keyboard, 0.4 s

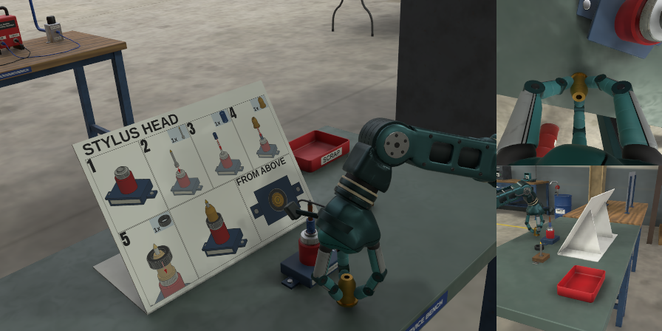R 115 552 683, 0 100 0, 87 0 50, 21, tips 0 -19 151, 16 10 151, -16 9 151. Camera 1448, -3 43 90, 100 8 0

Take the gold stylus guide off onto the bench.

> f9 x15 thumb 0 -9 4 index 12 7 7 middle -12 7 7
